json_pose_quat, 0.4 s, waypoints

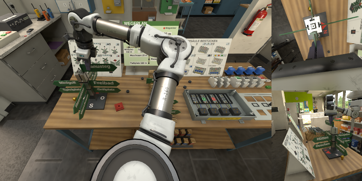R 713 241 1109, 1 20 -98, 100 -1 1, 3. Base. Camera 247 -1 1462, 65 -1 -76, -2 -100 0
{"arm": {"position": [0.713, 0.241, 1.109], "rotation": [0.066, -0.706, -0.702, -0.073], "gripper": 0.003}, "base": [0.000, 0.000, 0.000]}

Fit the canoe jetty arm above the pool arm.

{"arm": {"position": [0.713, 0.240, 1.103], "rotation": [0.067, -0.703, -0.704, -0.075], "gripper": 0.000}}
